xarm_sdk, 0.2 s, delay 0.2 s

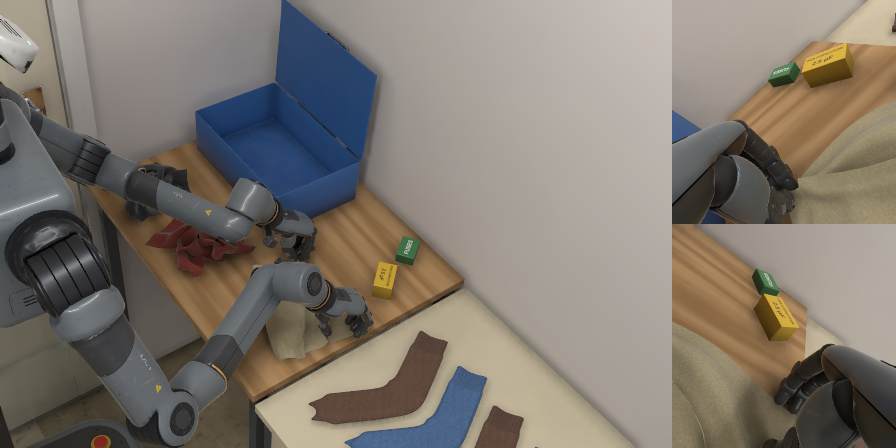R 578 -224 816, 1 -1 -100, 99 -12 1, 34, tips 17 20 123, 26 70 124, 6 72 124, -15 69 121. L 600 -19 816, 0 -1 -100, -100 7 0, 0, tips 15 -44 121, 24 -56 125, 6 -54 123, -13 -50 121. Base. Camera -135 -1134 2242, 43 57 -70, 84 -54 7
right.set_servo_cartesian([578.4, -224.5, 816.3, 179.5, 0.4, 83.1])
right.set_gripper_position(303)
right.move_thumb(16.6, 20.2, 123.1)
right.move_index(25.6, 70.0, 124.2)
right.move_middle(5.6, 71.9, 124.2)
right.move_ring(-14.6, 69.3, 121.3)
left.set_servo_cartesian([599.9, -18.8, 816.4, 179.8, -0.6, -94.1])
left.set_gripper_position(0)
left.move_thumb(15.4, -44.4, 121.2)
left.move_index(24.3, -55.6, 124.6)
left.move_middle(5.6, -54.3, 123.3)
left.move_ring(-12.9, -50.3, 120.7)
base.move(0.0, 0.0, 0.0)

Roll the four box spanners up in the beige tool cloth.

right.set_servo_cartesian([572.7, -223.8, 814.1, 179.5, 0.5, 83.0])
right.set_gripper_position(214)
right.move_thumb(16.4, 25.6, 123.0)
right.move_index(25.5, 65.0, 124.2)
right.move_middle(5.6, 65.4, 124.2)
right.move_ring(-13.2, 59.8, 121.3)
left.set_servo_cartesian([600.2, -18.4, 814.5, 179.6, -0.5, -94.1])
left.move_thumb(19.7, -65.2, 111.3)
left.move_index(23.3, -40.3, 118.1)
left.move_middle(5.6, -48.9, 121.1)
left.move_ring(-13.0, -51.1, 120.7)
base.move(-0.1, 0.0, 0.0)
